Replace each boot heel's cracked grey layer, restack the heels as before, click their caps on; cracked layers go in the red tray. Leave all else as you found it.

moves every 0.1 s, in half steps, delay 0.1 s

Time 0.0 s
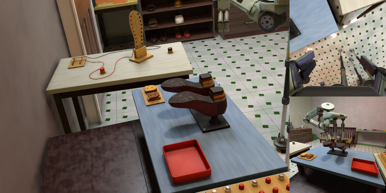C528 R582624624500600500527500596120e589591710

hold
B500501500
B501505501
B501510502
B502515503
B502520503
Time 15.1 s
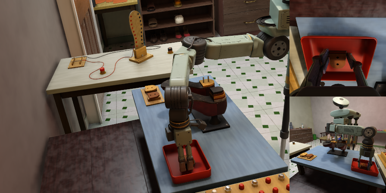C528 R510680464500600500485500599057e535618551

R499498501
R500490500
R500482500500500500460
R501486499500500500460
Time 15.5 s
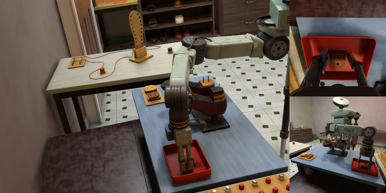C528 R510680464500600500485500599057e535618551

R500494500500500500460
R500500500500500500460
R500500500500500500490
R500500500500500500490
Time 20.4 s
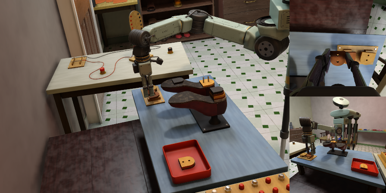C528 R483666572500600501482499598043e551614630

R512528549
R508526532500502500500
R503520514
R500512503
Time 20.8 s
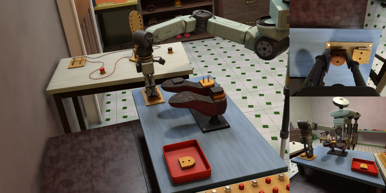C528 R486672582500600499484501599043e557617638

R499504501500500500516
hold
R500500500
hold
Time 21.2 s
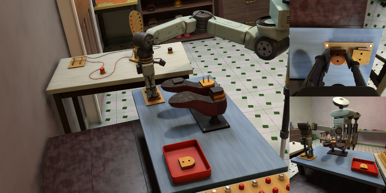C528 R486673582500600499484500599050e557618638

hold
hold
hold
R500508500
R501516501500500500460
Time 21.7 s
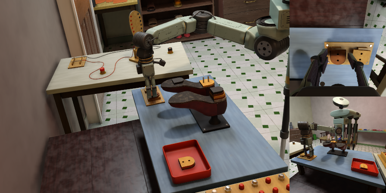C528 R486674582500600500484500599059e557618638

R501514501500500500460
R500506500500500500460
R501500499500500500460
R501500499500500500490
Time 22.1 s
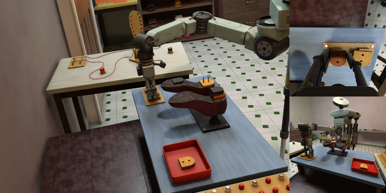C528 R486676583500600500484500599051e557619638

R500500500500500500490
R500500500501500499490
R500500500
R500500500500500500500
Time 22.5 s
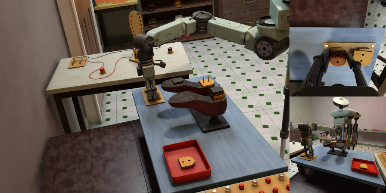C528 R486676582500600500484500599050e557619638

hold
hold
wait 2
R500500500500500500510
R500500500500500500508
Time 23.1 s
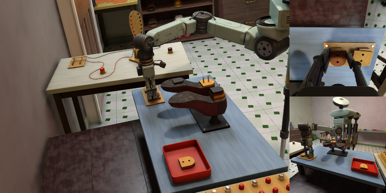C528 R486676582500600500484500599050e557619638

hold
hold
R500498500
R499492499
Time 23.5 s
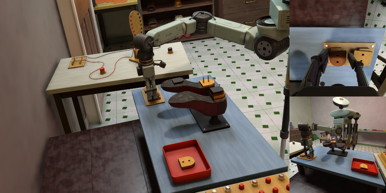C528 R486676582500600500484500599058e557619638

R499492499500500500460
R499496499500500500460
R500500500500500500460
R500500500500500500460
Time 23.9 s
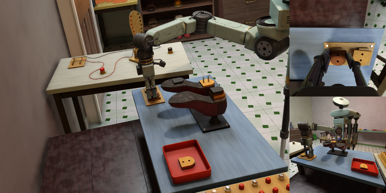C528 R486674582500600500484500599044e557618638

R500500500500500500490
R500500500500500500490
R500500500500500500490
hold
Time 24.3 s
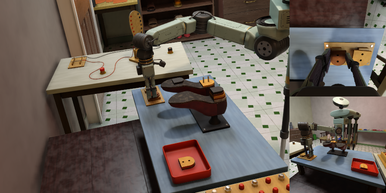C528 R486674582500600500484500599043e557618638

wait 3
R500488500
R500472497
R504446484
R506424470
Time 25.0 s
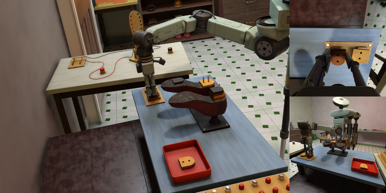C528 R486670582500600500484500599043e557617637

R508408456
R509402449
R512404443
R515410437
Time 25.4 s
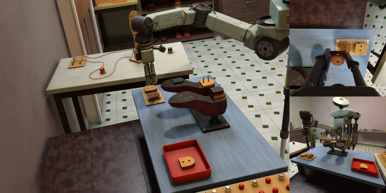C528 R488648571500600500484500599043e554605630

R517432420
R519458403
R520480393
R521494394
